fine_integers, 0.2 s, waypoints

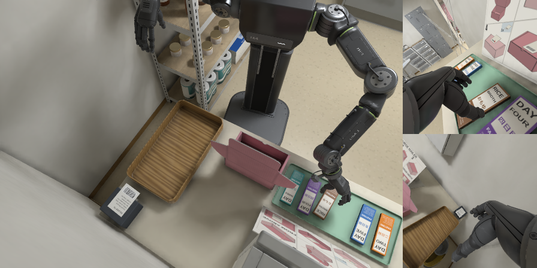R 486 -295 560, 0 0 -100, 100 0 0, 81, tips 13 -10 103, 18 89 104, 3 90 105, -11 90 102, -24 88 86. L 641 393 80, 22 -3 -97, -31 -95 -4, 60, tips 13 -3 105, 17 -75 105, 4 -75 105, -10 -76 102, -23 -76 91. Base. Camera 1021 84 1162, -40 -21 -89, -33 94 -7
48595,-29459,55993,-22200,-22199,11,8060,1254,-1036,10329,1775,8899,10427,331,8962,10528,-1055,8991,10218,-2367,8785,8576,64064,39302,7999,-30759,5009,-3574,5966,1296,-302,10471,1744,-7523,10533,361,-7533,10535,-1030,-7588,10220,-2270,-7625,9126,0,0,0

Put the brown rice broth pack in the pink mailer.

48612,-29427,55994,-22203,-22203,2,8060,1252,-1034,10329,1776,8898,10428,330,8961,10528,-1056,8989,10218,-2368,8783,8577,63849,40040,4208,-30775,4873,-3557,5954,1305,-275,10470,1741,-7499,10531,365,-7520,10536,-1028,-7602,10220,-2284,-7702,9133,9,-18,2
